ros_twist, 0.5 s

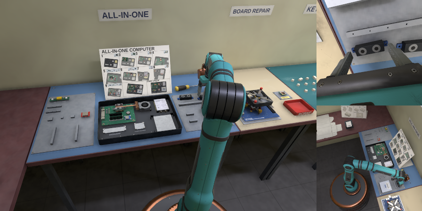R 679 -182 40, 0 0 -100, -19 98 0, 89. Camera -293 213 786, 75 -8 -65, -7 -100 3

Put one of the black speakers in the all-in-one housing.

twist: {linear: {x: 0.000, y: -0.001, z: -0.018}, angular: {x: 0.00, y: 0.00, z: 0.00}}
gripper: {position: 0.089}
